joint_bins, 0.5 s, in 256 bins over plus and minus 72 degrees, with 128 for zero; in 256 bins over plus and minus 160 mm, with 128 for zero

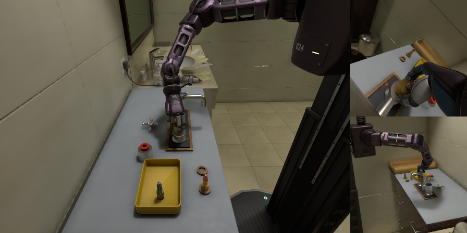R joints 89 35 -131 87 -35 31 93, 456 -94 913, 0 0 -100, -9 100 0, 36, tips 13 14 104, 20 63 105, 5 63 105, -9 34 56, -18 33 50. Torso joints 781. Base. Camera 504 477 1321, -5 -84 -54, -100 8 -3

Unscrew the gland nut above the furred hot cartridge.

119 106 140 90 118 194 68 57 129 146 124 127 121 126 128 122 126 128 128 125 129 128 127 128 128 128 128
